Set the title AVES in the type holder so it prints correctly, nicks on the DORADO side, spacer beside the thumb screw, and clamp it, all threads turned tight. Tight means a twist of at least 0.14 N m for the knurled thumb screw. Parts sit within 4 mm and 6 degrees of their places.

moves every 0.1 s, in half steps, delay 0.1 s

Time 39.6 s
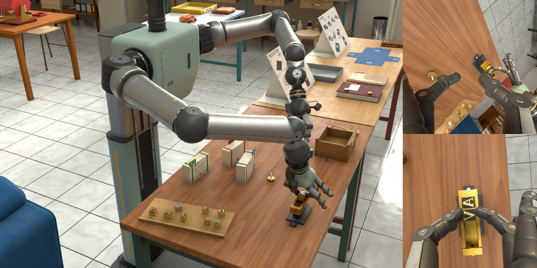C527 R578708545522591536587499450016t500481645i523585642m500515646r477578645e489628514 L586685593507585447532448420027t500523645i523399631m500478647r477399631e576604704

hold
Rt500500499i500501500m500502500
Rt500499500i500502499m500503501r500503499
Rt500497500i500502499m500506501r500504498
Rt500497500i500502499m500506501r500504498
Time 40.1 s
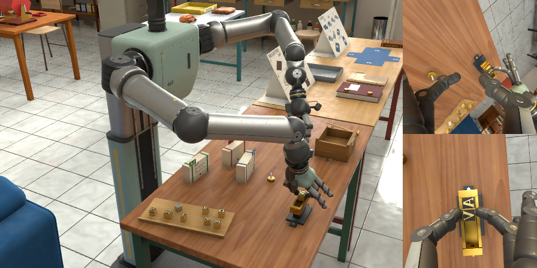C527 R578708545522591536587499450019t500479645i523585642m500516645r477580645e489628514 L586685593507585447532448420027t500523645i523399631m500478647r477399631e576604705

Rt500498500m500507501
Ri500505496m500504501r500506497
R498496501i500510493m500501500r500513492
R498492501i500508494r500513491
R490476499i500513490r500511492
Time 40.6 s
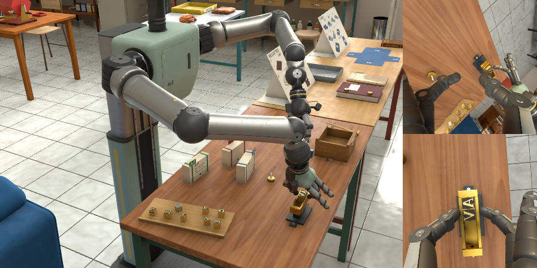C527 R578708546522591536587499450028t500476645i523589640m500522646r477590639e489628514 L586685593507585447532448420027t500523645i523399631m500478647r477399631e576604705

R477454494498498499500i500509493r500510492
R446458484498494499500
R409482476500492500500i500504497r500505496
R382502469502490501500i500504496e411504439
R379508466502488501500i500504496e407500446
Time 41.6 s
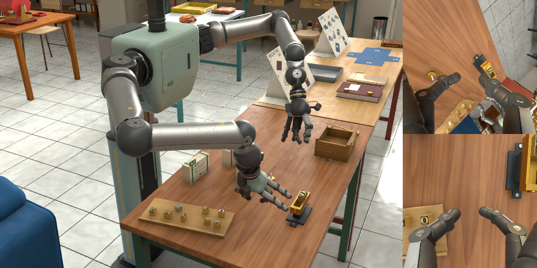C527 R531705533516591539593499464028t500476645i523603629m500522646r477602629e444626492 L586684593507585447532448420027t500523645i523399631m500478647r477399631e576604705

R382510469501488502500
R405516477501490502500
R438528485501492502500
R467526493
R488512497
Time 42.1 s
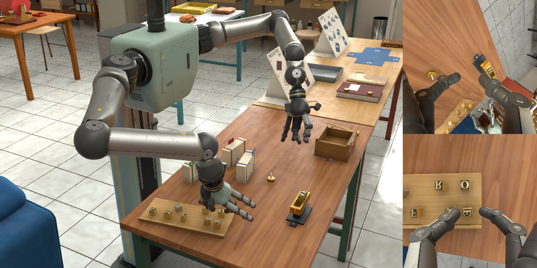C527 R507710526511591541596500473028t500476645i523603629m500522646r477602629e427626491 L586684593507585448532448420027t500523645i523399631m500478647r477399631e576604704

hold
hold
hold
R498498501
R498502499t500501500m500499500
R497522495498504499500t500502499i500499501m500497499
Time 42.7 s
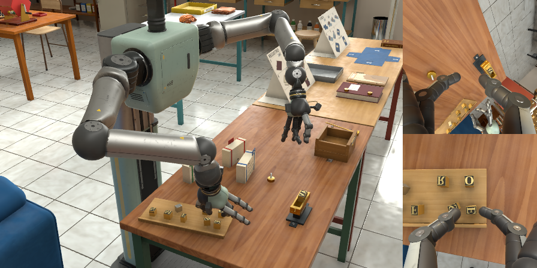C527 R506711526511591541596500473028t500476645i523603629m500522646r477602629e426626492 L586684593507585448532448420027t500523645i523399631m500478647r477399631e576604704

R498540493t500506499i500497503m500492498r500496503e506510502
R497542495500504500500t500501500i500500501m500500501r500500499e506508502
R500530500t500503499i500499501m500497499r500499501
R498514501t500498501i500501499m500503502r500503498
Ri500501499m500502501
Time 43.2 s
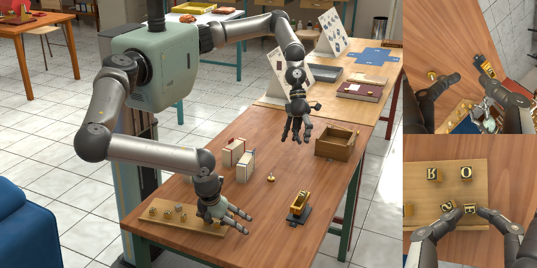C527 R506720524512591540595501470020t500480644i523601631m500518646r477602630e427628492 L586685593507585448532448420027t500523645i523399631m500478647r477399631e576604704

Ri500504497
R499498502
Ri500502498
hold
R499498502
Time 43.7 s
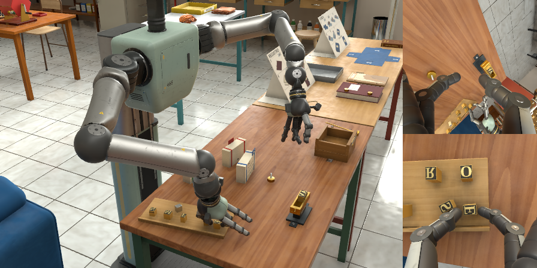C527 R506720524512591540595500470024t500478645i523603629m500520647r477603629e427628492 L586684593507585448532448420027t500523645i523399631m500478647r477399631e576604704

R501498502
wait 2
Rt500501500m500499500
R498500501t500502499m500497499
Rt500505499i500497503m500492498r500498502
Rt500503500i500499500m500497500r500499500
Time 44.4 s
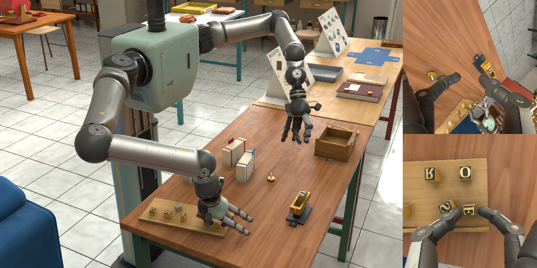C527 R506720524512591540595500470022t500479645i523603629m500519646r477603629e427628492 L586684593507585448532448420027t500523645i523399631m500478647r477399631e576604704

Rt500501500m500499500
Rt500504499i500499501m500494498r500499500
Rt500508497i500498502m500487495r500498502
Rt500509496i500495504m500485494r500496503
R498494501t500510496i500493505m500485494r500495504
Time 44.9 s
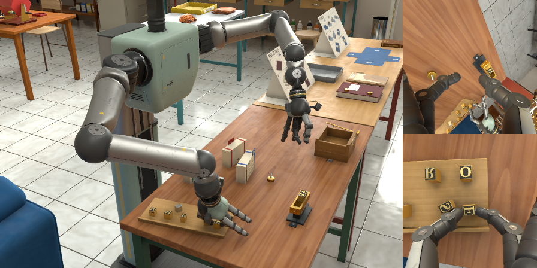C527 R506720524512591540595500470016t500481644i523599633m500515646r477597634e427628492 L586685593507585448532448420027t500523645i523399631m500478647r477399631e576604704

R498470501i500493505r500494504
R503444503i500494504r500494504
R523430506500502500500i500493504
R548434513500504500500i500493504r500495503
R578452519500506500500i500493504r500495503
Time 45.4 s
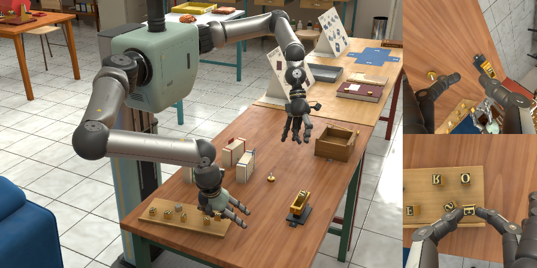C527 R509709525513591540595500469016t500482644i523588640m500515646r477589640e430625491 L586684593507585448532448420027t500523645i523399631m500478647r477399631e576604704

R601472525500508500500i500494503r500495503
R613480528500510500500i500494503r500496502
R611484527500510500500e603498519
R609482527498510499500i500496502r500497501
R607480526499510498500r500497501
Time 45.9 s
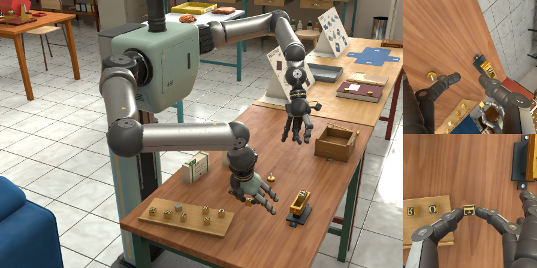C527 R538702531516591539592501461016t500482644i523580644m500515646r477583643e456625495 L587685593507585448532448420027t500523645i523399631m500478647r477399631e576604704

R609480527501510498500
R609482525500510500500r500496502
R607484524498510499500
R597488524499510498500
R564508517
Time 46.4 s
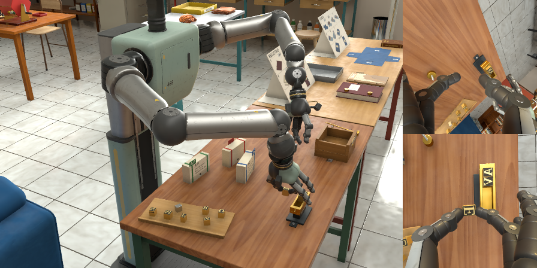C527 R567698538519591538588501453016t500482644i523578645m500515646r477578645e482623508 L587685593507585448532448420027t500523645i523399631m500478647r477399631e576604704

R529526508
R506524502499502498500
R498508499
hold
hold
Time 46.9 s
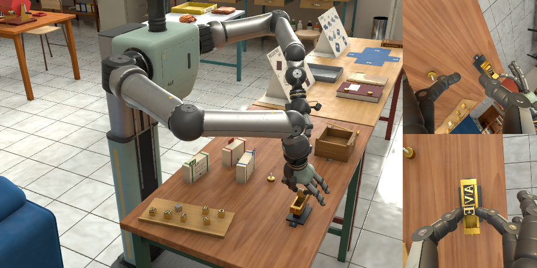C527 R574702540521591537587500451016t500482644i523578645m500515646r477577646e486625511 L586684593507585447532448420027t500523645i523399631m500478647r477399631e576604705

hold
hold
R496498499
R494498498
hold
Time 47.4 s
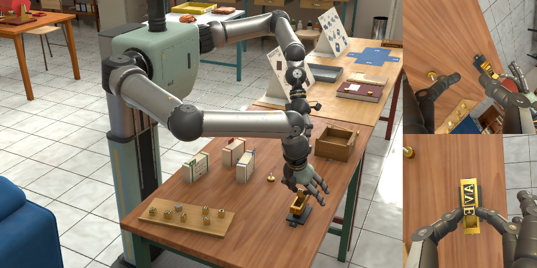C527 R574702540521591537587500451016t500482644i523578645m500515646r477577646e485625511 L586685593507585447532448421027t500523645i523399631m500478647r477399631e576604705

hold
hold
R497510497
R495520495499500498500
R495522497
R496518499
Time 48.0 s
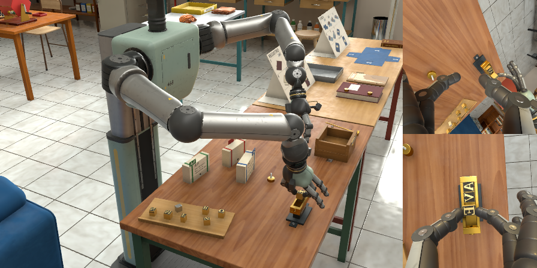C527 R574705539522591536587499451016t500482644i523578645m500515646r477577646e485627510 L586685593507585447532448420027t500523645i523399631m500478647r477399631e576604705

R498516501e509502506
R499514504
R500506508
R501502511
hold
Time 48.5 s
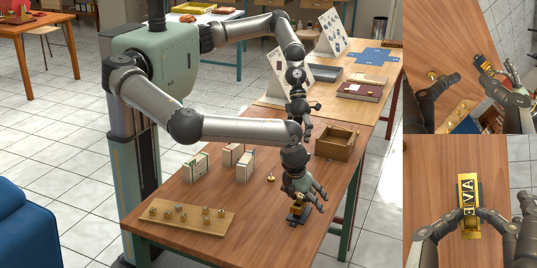C527 R574708540522591536587498451016t500482644i523578645m500515646r477577646e485627511 L586685593507585447532448420027t500523645i523399631m500478647r477399631e576604705

hold
hold
Rt500505499m500493498
Rt500501500m500499500
Rt500499500m500501500
hold
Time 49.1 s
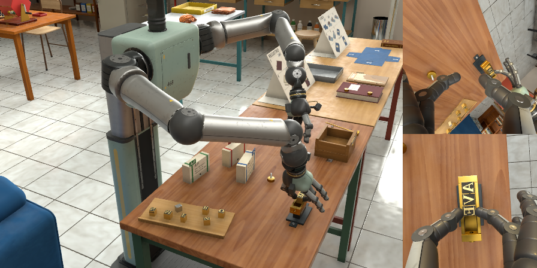C527 R575708540522591536587498451017t500481644i523578645m500516646r477577646e486627511 L586685593507585447532448420027t500523645i523399631m500478647r477399631e576604705

Rt500499500m500501500
R498498501t500499499m500501500
Rt500498499m500503500
Rt500498499
Rt500499500m500503500
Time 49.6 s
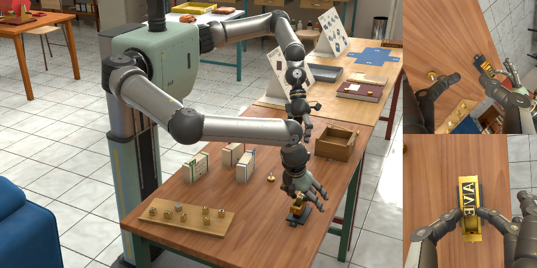C527 R575708541522591536587498451021t500479644i523578645m500518645r477577646e486628511 L586685593507585447532448420027t500523645i523399631m500478647r477399631e576604705

hold
Ri500509495m500502501r500509495
R498494499t500499501i500514492r500514492
R490480499498498499500i500516491r500514492
R478456498494496500500t500499501i500515490r500513491
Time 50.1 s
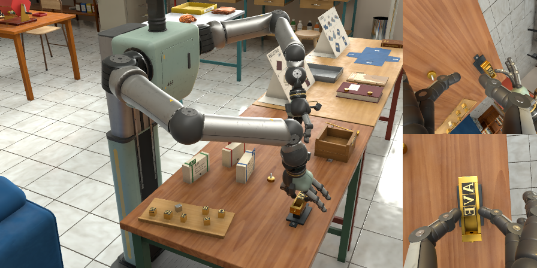C527 R574707540522591536588498452026t500477644i523590639m500521646r477589639e485627511 L586685593507585447532448420027t500523645i523399631m500478647r477399631e576604705

R446454494485492500500i500511491m500501500r500511492
R407476492473484501500t500499500i500506495r500509493e447472457
R379500488464478503500i500503498r500507495e437464456
R373508489464476505500r500504497e447464465
R373508489463476507500i500504496e455456474
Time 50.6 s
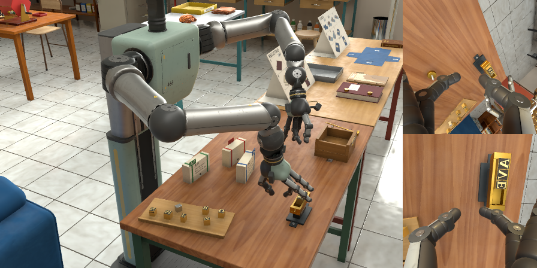C527 R549702537517598514594489467028t500476645i523599632m500522646r477602630e470618500 L586684593507585447532448421027t500523645i523399631m500478647r477399631e576604705

R373510489463476509500e469442484 Le502504494
R377508488464476511500e483432493
R375510489465476514500e497436503
R373510489465476515500e511446511
R375510489464476517500e526452517
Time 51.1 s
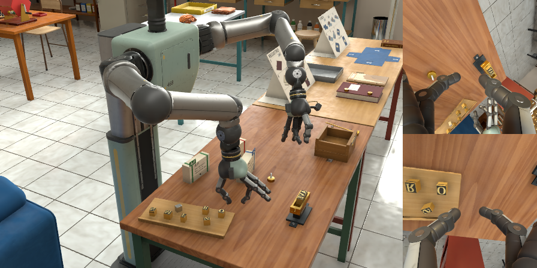C527 R515706533508598483599491493028t500476645i523603629m500522646r477602630e465602498 L586685593507585448532448420027t500523645i523399631m500478647r477399631e576604705

R393516490471480517500e537472522
R427528493480486511500e535502518
R460526496488492507500
R482514497
hold
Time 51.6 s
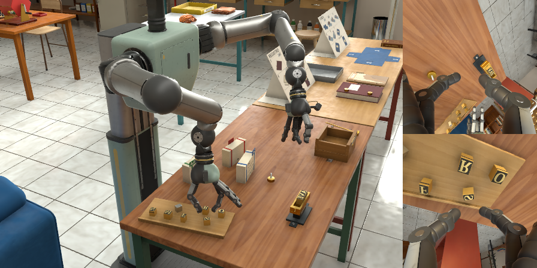C527 R498711531502594467600500505028t500476645i523603629m500522646r477602630e472600501 L586685593507585448532448420027t500523645i523399631m500478647r477399631e576604704

hold
hold
R498522501500498500500
R498544499500496500500
R498544499500496500500
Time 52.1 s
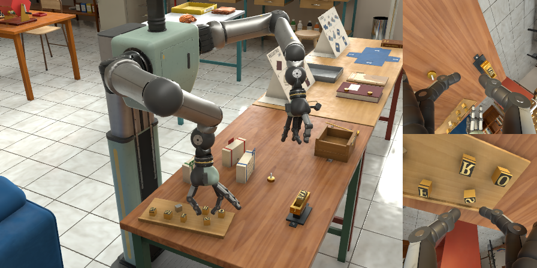C527 R498716531502594467600500506028t500476645i523603629m500522646r477602630e472604501 L586684593507585447532448421027t500523645i523399631m500478647r477399631e576604704

R498532499
R496516501
R498504501
hold
hold
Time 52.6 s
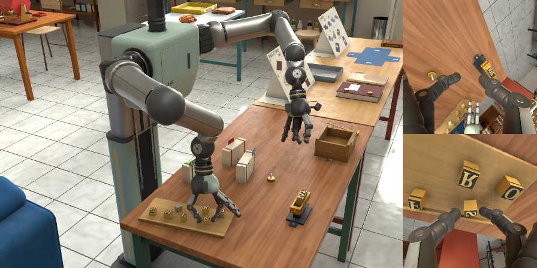C527 R498720531502594467600500507028t500476645i523603629m500522646r477602630e473608502 L586684593507585447532448420027t500523645i523399631m500478647r477399631e576604704

R500498500t500501500m500499500
R501498498t500504500m500496500
hold
Rt500504500m500496500
Rt500504500m500496500
Rt500502499i500499501m500497499
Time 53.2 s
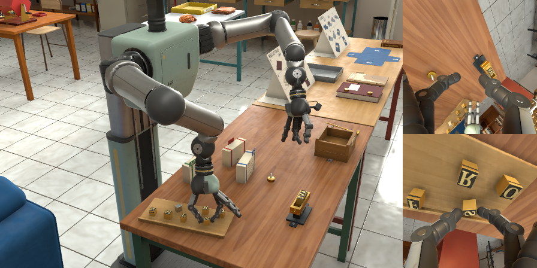C527 R498720531502594467600500507020t500480645i523603629m500518646r477602630e473608501 L586685593507585447532448420027t500523645i523399631m500478647r477399631e576604704

Rt500505498i500497503m500492497r500497502
Rt500508497i500494505m500486495r500494505
Rt500510497i500494505m500485495r500494505
R498494501i500494505m500486495r500494505
R498468501t500510497i500494505r500494505
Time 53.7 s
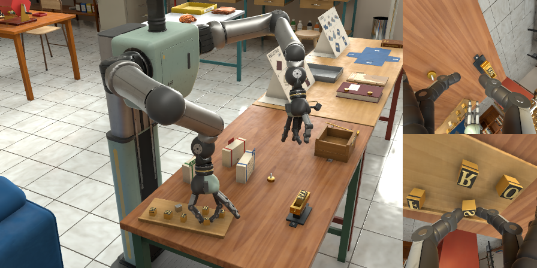C527 R498720531502594467600500507016t500482644i523597634m500516646r477596635e473607501 L586685593507585448532448420027t500523645i523399631m500478647r477399631e576604704

R504440501502496501500i500493505r500493505
R522430502505478505500i500493505r500493504e480446497
R545438504510458511500i500493504r500495504e482448499
R561460506513440514500i500493504r500494503e485464500
R571480504515430514500r500494504
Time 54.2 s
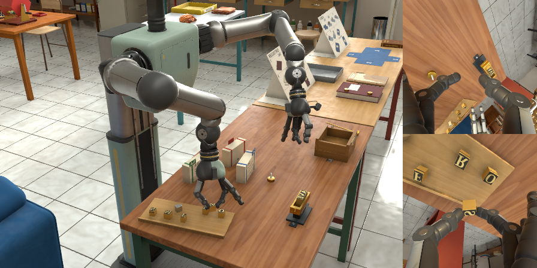C527 R507705532504597474593505535016t500482644i523587641m500516646r477587641e468596501 L586684593507585447532448421027t500523645i523399631m500478647r477399631e576604704

R574488503513426512500i500494503r500496502
R574486503514424510500i500495503r500496502
R573486505513424506500i500495502r500499500
R575488506514424504500r500498501e518492511
R573488505512424501500r500498501e521490514
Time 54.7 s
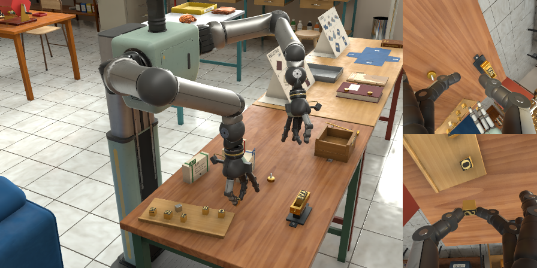C527 R527702533508599491548504588016t500482644i523579645m500516646r477582644e470594502 L586684593507585448532448420027t500523645i523399631m500478647r477399631e576604704

R575488506511424499500i500499501r500497501e525494515
R573488505511424497500e525496515
R573488505510424492500e528496518
R571488504509424490500i500499500r500499500
R571488504509424488500
